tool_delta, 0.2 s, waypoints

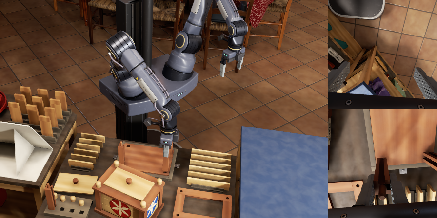R 64 1208 1245, 0 100 0, 16 0 99, 23. L 373 1069 1684, 0 100 0, 77 0 64, 110. Base. Camera 1350, 3 62 79, 100 -4 0

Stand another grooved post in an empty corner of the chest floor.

R500500506500500500477 L500500500500500500500 B500500501
